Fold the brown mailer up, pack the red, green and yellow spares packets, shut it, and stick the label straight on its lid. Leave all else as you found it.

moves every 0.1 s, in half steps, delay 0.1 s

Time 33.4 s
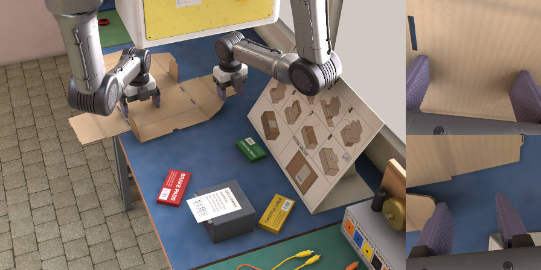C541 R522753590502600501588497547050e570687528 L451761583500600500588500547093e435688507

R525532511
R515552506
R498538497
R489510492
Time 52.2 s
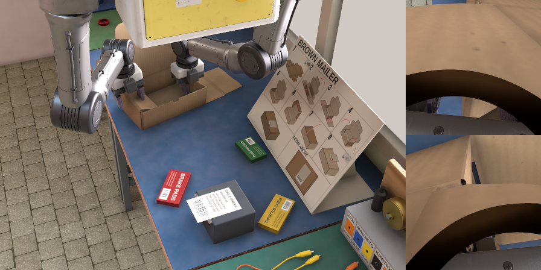C541 R488760605500600500587500548005e539688546 L445747575506600504586493550060e428689492

L497514495493500508500
hold
hold
L507522487498496501460
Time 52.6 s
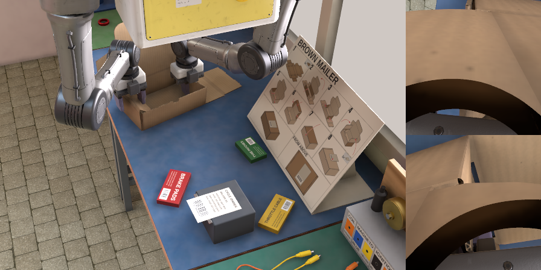C541 R488760604500600501587500549005e539688546 L445749574500600500586500550060e430689495

L514538481498490501460
L506544478498492501460
L490538483
L486524487500500500460
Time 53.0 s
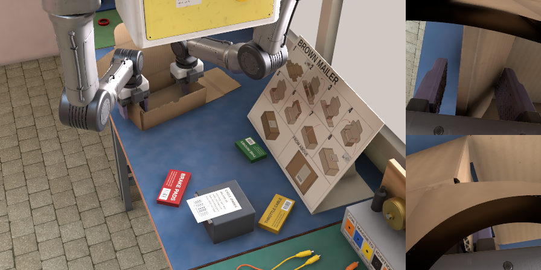C541 R488760604500600501587500549005e539688546 L447756572500600500584500555053e432689494

L486512487498500501460
L486506487497502502460
hold
L499500494
